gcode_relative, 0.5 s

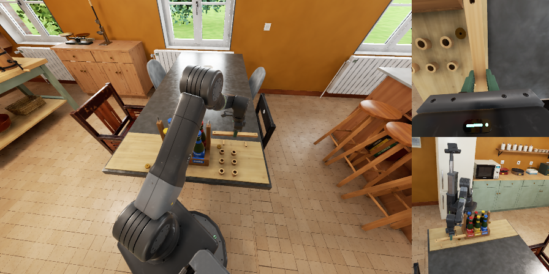R 140 -637 107, 1 0 -100, 60 -80 1, 25. Base. Head -49 48. Camera -118 -63 745, 44 -50 -74, -75 -66 0

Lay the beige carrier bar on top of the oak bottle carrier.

G91 G1 X23.8 Y23.9 Z106.7 A0.3 B0.3 C-0.5 S12.7
